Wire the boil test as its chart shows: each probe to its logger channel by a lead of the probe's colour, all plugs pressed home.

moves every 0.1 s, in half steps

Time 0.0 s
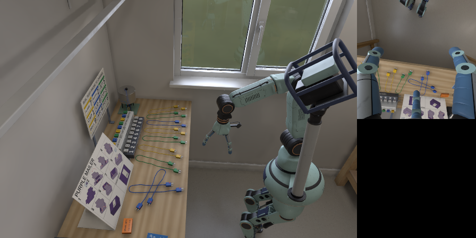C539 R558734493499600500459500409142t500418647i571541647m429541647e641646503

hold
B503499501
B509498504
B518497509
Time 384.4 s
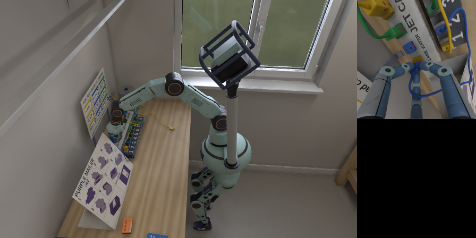C539 R402770533474597501543513411014t500485647i513508647m487508647e497675542

Rt500501500i496498500m501499500
Rt500508496i491495495m510494495
Rt500516492i482490489m518489489
Rt500517491i481489487m520488487
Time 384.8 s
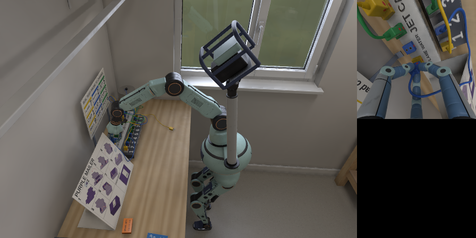C539 R402770533474597501543513411010t500487646i511506646m488507646e497675542

Rt500515492i483490489m518489488
Rt500514493
Rm517488489
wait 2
R500498500501500503500
R503496499501500504500
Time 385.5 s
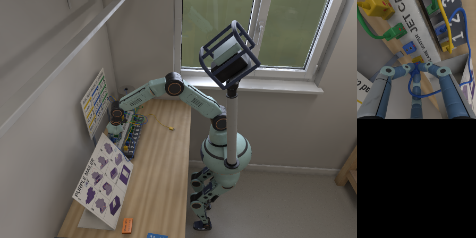C539 R402770533474597502543513411010t500487646i511506645m488507646e497675542

R503492499500500506500
R503482499500500506500
R504466499500498506500
R506452502i484491490
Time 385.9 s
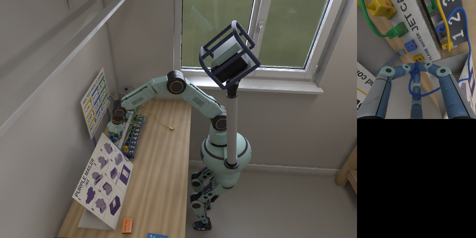C539 R403766533470595501543515411010t500487646i511506645m488507646e500672542

R508438513499498502500m517487488
R508436526497498501500
R502466543498500499500i483490489m518489488
R495508551499502497500
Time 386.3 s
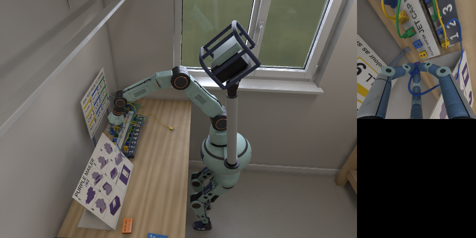C539 R404755538468595500543515411010t500487646i511506645m488507646e505667545

R491542537499502497500
R495554520499502497500
R500542506
R502522501
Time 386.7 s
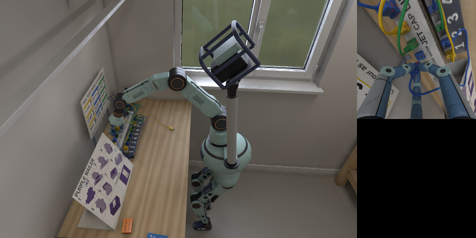C539 R403764544470596500543513410010t500487646i511506645m489507646e501670547

R500508500
hold
hold
hold
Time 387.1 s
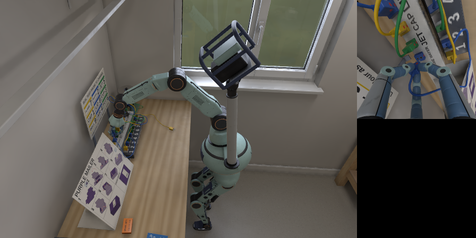C539 R403765544470595500543513410010t500487646i511506645m489507646e501671547

R503506499501500498500
R503514499501500496500
R500514500
R500510500
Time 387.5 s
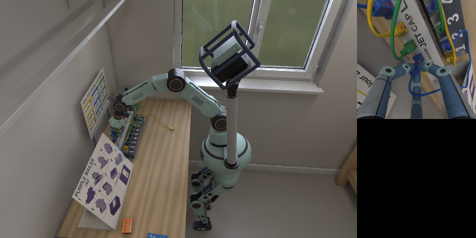C539 R403767544472596500543513411010t500487646i511506645m489507646e500672547

R500506500
R502506501
R500508500
R500508500
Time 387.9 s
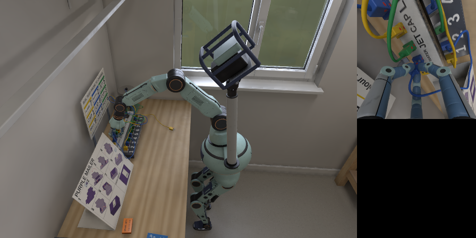C539 R403769544472596500543513411010t500487646i511506645m489507646e499672547

R500506500
Rt500516491i481489487m520488486
Rt500518490i479488485m523486484
Rt500520489i476487483m525485482
R500504500t500521488i476486482m526484481
R500510500t500522487i475486481m526484480
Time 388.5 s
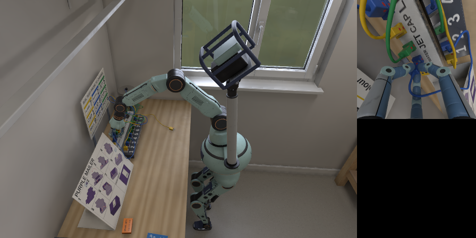C539 R403769544472596500543513411009t500487646i510506645m489507646e499672547

R500516500
R500520500
R502522501
R503526499
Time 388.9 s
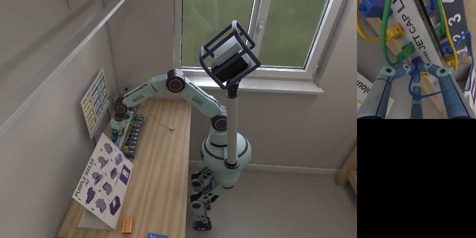C539 R404771544471596500543513411008t500488645i510506645m489507645e499673547

R501528498
R500522500
R500520500
hold
hold
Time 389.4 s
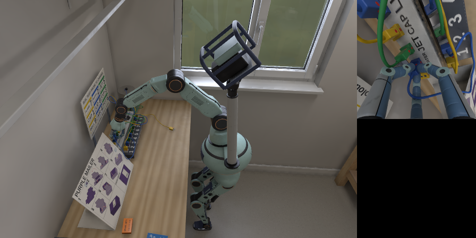C539 R404773544471596500543513411007t500488645i508505644m489507645e498673547

R500510500
R500502500
R498498499
R501496498
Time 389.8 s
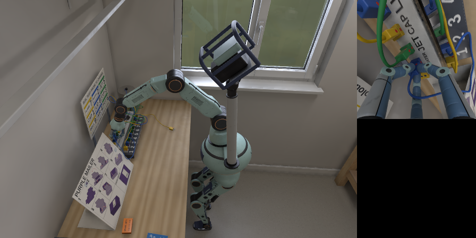C539 R404772544472596500543513411007t500487646i508505644m489507645e498673547

R501496498t500519489i480488485m524485483
Rt500516491i483490488m520487486
Rt500518490i480488486m523486484
Rt500521488i478487483m525484481
R500498500t500520488i478487484m524485482
R500502500t500517490i482489487m521487485
R500504500t500516492i483490489m520488487
R500506500t500510494i489494493m513491491
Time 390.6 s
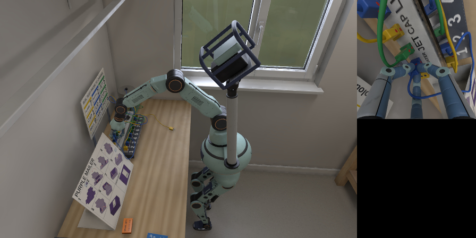C539 R404772544472596500543513411008t500487646i509505644m489507646e498673547

Rt500499499i501501499m501498498
Rt500491501i510506502m492503501
Rt500490501i512507502m491504501
R500504500t500490501i512507502m491505501
Rt500493501i505503502m496503501
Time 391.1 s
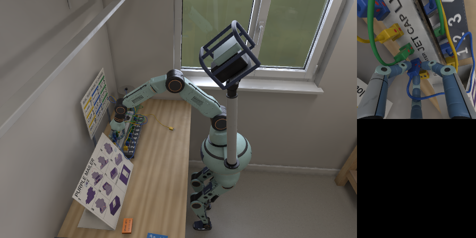C539 R404773544472596500543513411028t500478646i519511646m481511646e498673547

Ri501500500m499501500
R500498500t500495500i501500500m499500500
R502490501
R502478501t500491500i506503500m494503500
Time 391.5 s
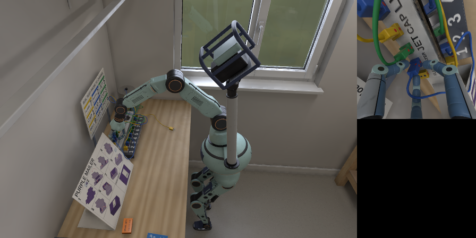C539 R404772543472596500543513411034t500473647i521512646m479512646e499673547

R504456499t500492500
R506434496t500495500
R507410492t500501500
R511400493501500498500t500504500
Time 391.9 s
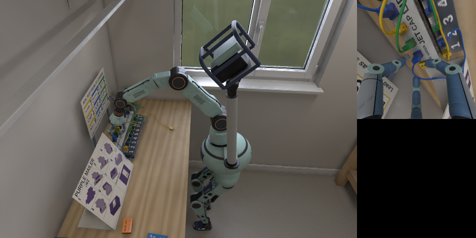C539 R405758543472596500543513411046t500466647i526515646m474515647e504668547

R530414506501502492500
R550440526501504485500
R574468549499508478500
R592488565500510475500
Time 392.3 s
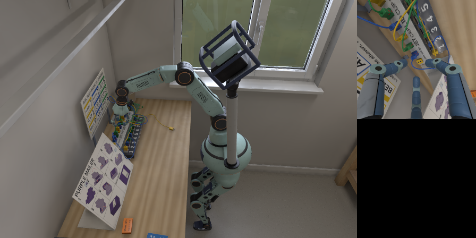C539 R413745546478598501542511410044t500470647i526515646m474515647e512661549

R602498573499512472500
R601502575499512472500
R597508574497514472500
R594516571496516469500
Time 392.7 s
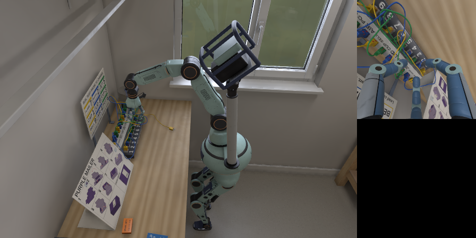C539 R437745564499600501533501406044t500470647i526515646m474515647e520656553

R593534568495516465500
R585554565492516461500
R582570564489516458500
R580578563487518457500
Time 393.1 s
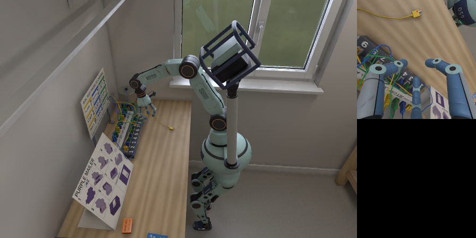C539 R457755578526596494520488403044t500470647i526515646m474515647e516659560

R579578559485520459500
R581580560483520458500
R578578561482522460500
R578578561480522461500
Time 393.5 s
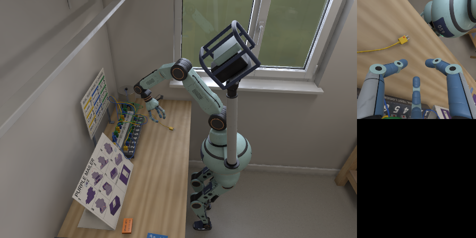C539 R475772590551583476499473404044t500470647i526515646m474515647e506670573

R579574559479520468500
R572568555483518475500
R554550540491512484500
R534530524496506492500
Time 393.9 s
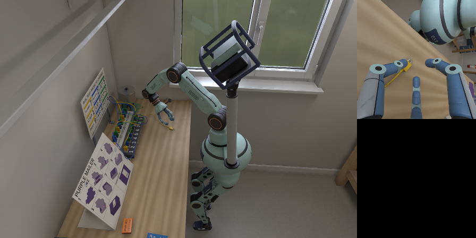C539 R490785601561568459480463409044t500470647i526515646m474515647e501684588

R517514512
hold
hold
hold
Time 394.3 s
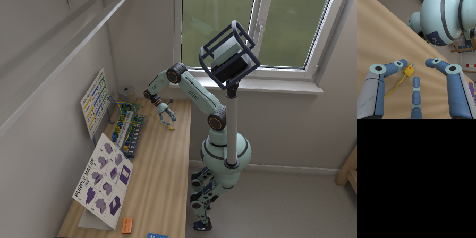C539 R492787603561567458479462410044t500470647i526515646m474515647e501685590

R496508492500494500500
R494516485498490499500
R492526480497488497500
R490534480497486497500
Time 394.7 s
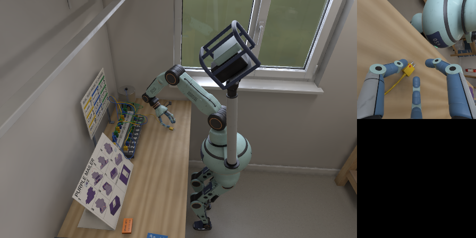C539 R491791600565565462485461409044t500470647i526515646m474515647e498687589

R494536485498490499500
R501530492
R503520497
R502512501t500505500i496498500m504498500
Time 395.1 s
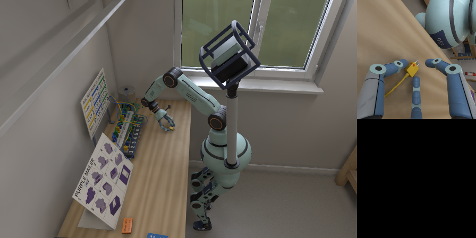C539 R491797598566565463488461409044t500470646i526515646m474515647e495691588

R499508502
R497508501t500504500i496498500m504498500
Rt500499500i499500499
R498504499t500504499i493496497m507496497
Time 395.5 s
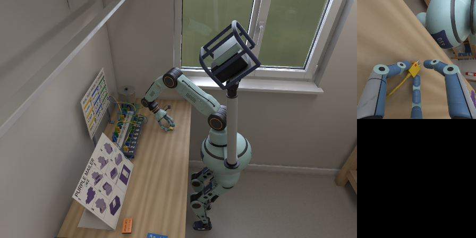C539 R490798599566565463488461409034t500477645i522513646m478513646e495692589

Rt500509497i487493494m513492494
Rt500511496i484491493m516491492
Rt500507497i491495496m509494495
Rt500503499i501500501m502495499
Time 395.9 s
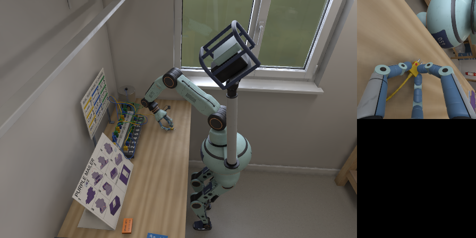C539 R490798599566565463488461409016t500480645i509505640m486513643e495692589

Rt500502500i507504504m497495501
Ri505503504m498494501
R500502500t500504499i502501502m501493499
Ri499500500m504494498
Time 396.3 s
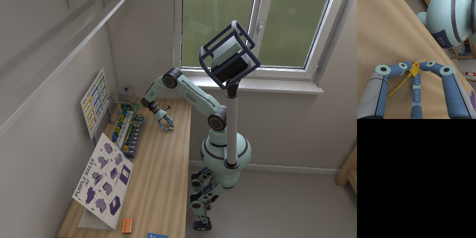C539 R490798599566565463488461409022t500480645i514508644m482511646e495692589

Rt500504499i497499499m506494497
Rt500505498i496498498m508493496
Rt500507498i495497498m509492496
Rt500508497i495497497m511490494
Rt500509496i495497497
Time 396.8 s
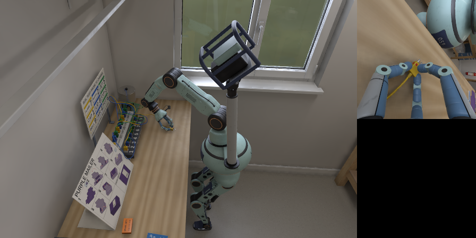C539 R490798599566565463488461409017t500481645i509505641m484512645e495692589

Rt500510495i495497497m512488492
Rm511487493
Rt500506497i502501501m507489495
Rt500503499i508504504m501492498
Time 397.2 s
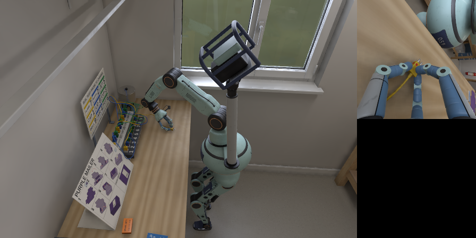C539 R490798599566565463488461409014t500481645i506504640m484512645e495692589

hold
R500496500
R500490500t500504499i500500501m505491497
R496472499502502501500t500504499i500500501m504493498
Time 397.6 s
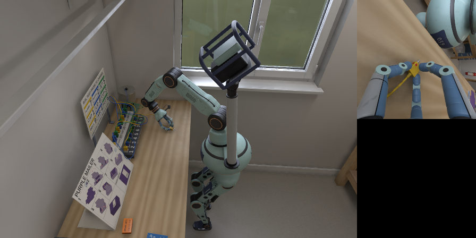C539 R490797599566565463488461409021t500480646i513507643m482511646e495692588

R489454494506506502500
R470438483516520508500
R449430470528536512500
R431424459535550514500
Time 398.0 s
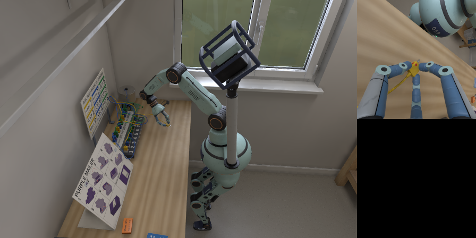C539 R482783594554575463472474408021t500480646i512507644m481510646e500681583

R417424452538560517500t500505498i499500499m506494497
R414426449534566518500t500506497i498499498m508493496
R416428450528568518500t500508496i496498497m509492495
R415428452520570515500t500509496i496497497m511491494
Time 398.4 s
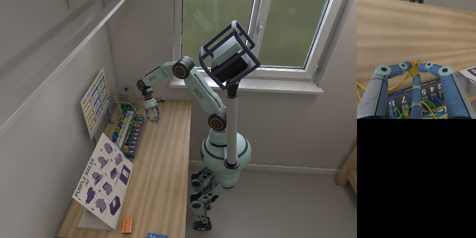C539 R462767583525590463433488427018t500480645i510506642m483511646e510666573

R411426450514574515500t500510496i495497498m511490494
R413432451507570515500t500511496i495497498m512488493
R414434449504566514500
R411444440506546508500t500510495i498499499m511487493
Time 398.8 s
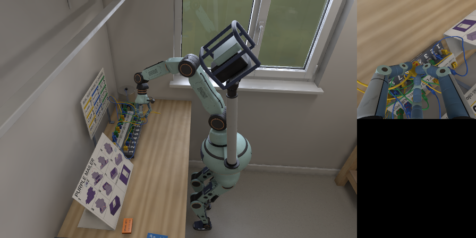C539 R443752572497593463407484467013t500481646i505503640m484512645e518659565

R408460430510520501500
R405478421519494494500
R404490416529476491500
R407494413534474493500
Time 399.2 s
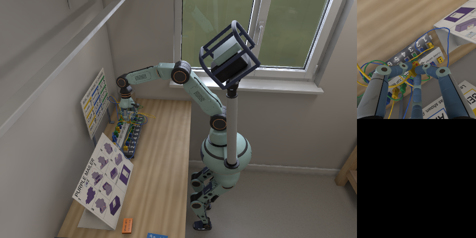C539 R423748555503598480409495458013t500481645i505503639m484512645e507666558

R409496409537478498500t500509496i502501501m508487494
R411498410539484503500t500510496i500501500m510486493
R412502417540490507500
R427526437540498507500i499500500m510485493
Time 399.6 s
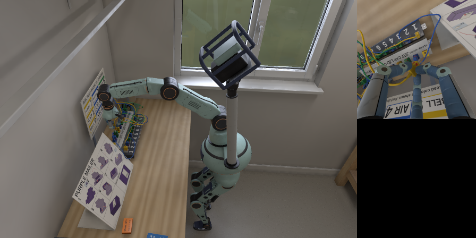C539 R404748537502600509414507450014t500481646i505503640m484512645e491683543

R443556463537504504500t500511495
R463576491525506502500
R478586509513504500500
R493570514506502500500
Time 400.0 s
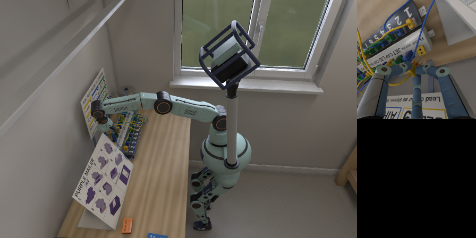C539 R397764536503597524412514455013t500481645i504503640m484511646e481701535

R506546508t500509497i502501502m510492495
R514522503t500505499i507503504m506495498
R519510500
R519504500i504502502m505492497
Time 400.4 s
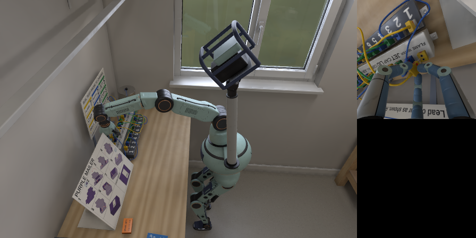C539 R400768536502597525412514455017t500481646i510506643m485514646e483698535

R513500500t500506498m506492497
R506500500
hold
hold
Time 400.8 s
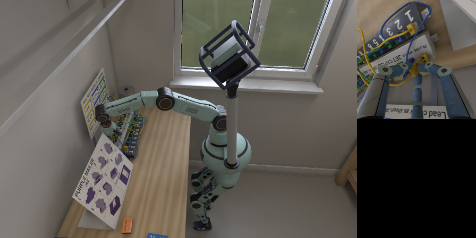C539 R401768536502597525412514455018t500482646i510506643m485514646e484695536

R501500498499506502500
R499498496499510504500
R498498493499512504500
R500500494499512504500
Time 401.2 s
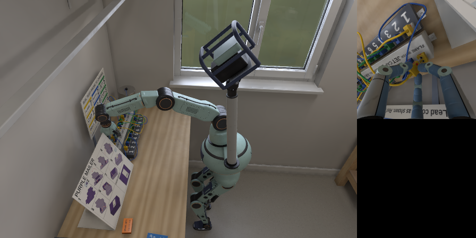C539 R401768535502597524408511461018t500482646i510506643m485514646e484695535

R499502496499508504500
R501504498
R500506500
R500506500
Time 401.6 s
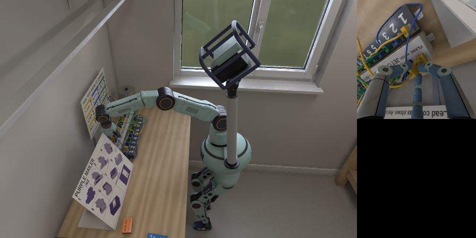C539 R401769535501597524407510464018t500482646i510506643m485514646e485694535

R500506500
R500504500
R499504497498500499500
R499504496496500499500t500507497i498499499m508491496
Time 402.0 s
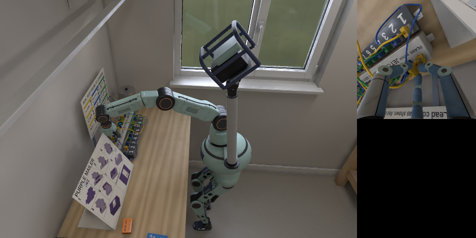C539 R401769534501597523407510464018t500482646i510506643m485513646e484694535

R500502494494500500500t500508497i496498498m510490495
R498504493494500500500t500510496i495497497m511489494
R499504491494500500500t500511495i494497497m513488493
R499506491491500501500t500513495i494497497m514487492
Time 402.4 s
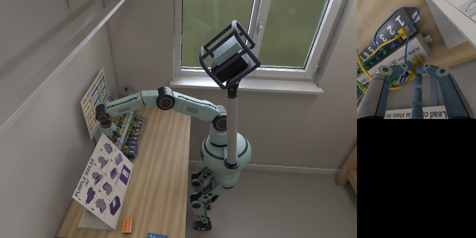C539 R401769533501598519407508463013t500482646i505503641m485513646e485694536

R499506491489500501500t500513494m515487491
R500506494489500501500
R498508493489500501500i499499499
R498508493489500501500
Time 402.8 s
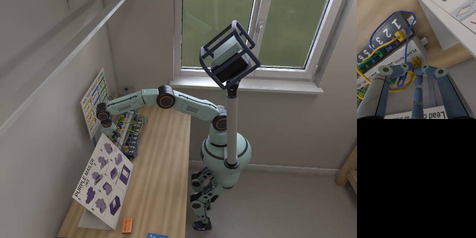C539 R401770531500599511407504463010t500483646i502502639m487514646e485693537

R499506496
hold
hold
hold
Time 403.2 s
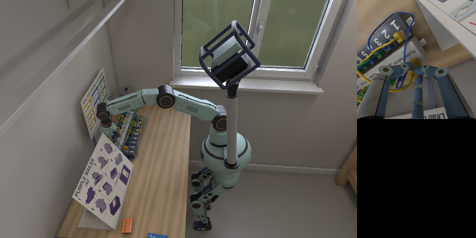C539 R401770531500600510407504463010t500483646i503501639m487514646e485693538

hold
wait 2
R501504498t500514493i496498498m515484490
R501510498t500516492i495497496m516483488
R500516500m517482488
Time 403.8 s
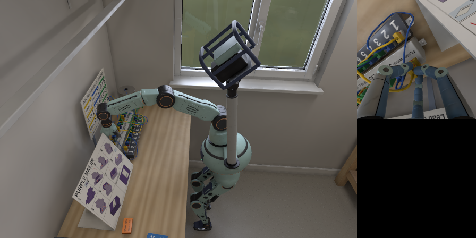C539 R401771531500600510407504463009t500483646i502501639m488514645e485693538

R500522500i495497497
R500524500
R500526500
hold
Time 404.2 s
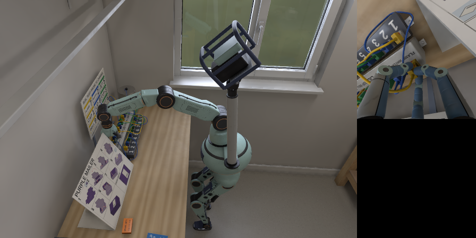C539 R401772531500599510407503463009t500483646i502501639m488514645e485693538

R500518500
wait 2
R500510500
R500504500
R499500502
